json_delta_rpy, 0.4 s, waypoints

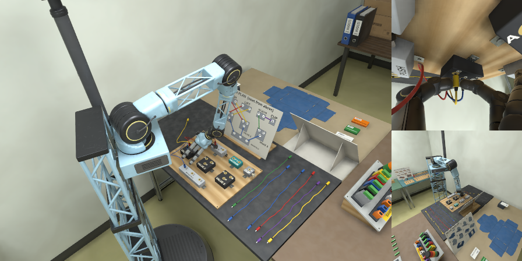R 379 376 66, -52 43 -74, -64 -76 0, 13, tips 0 -20 158, 30 124 157, 0 17 160, -30 124 158. Camera 100 -960 1393, 17 74 -66, 94 -32 -11

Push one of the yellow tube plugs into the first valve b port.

{"arm": {"position": {"x": -0.1, "y": 0.0, "z": 0.0}, "grip": 0.05, "thumb": {"thumb_x": 0.0, "thumb_y": 3.5, "thumb_z": 0.0}, "index": {"index_x": 0.0, "index_y": 0.3, "index_z": -0.3}, "middle": {"middle_x": 0.0, "middle_y": -3.5, "middle_z": 0.0}, "ring": {"ring_x": 0.0, "ring_y": 1.0, "ring_z": -0.5}}}
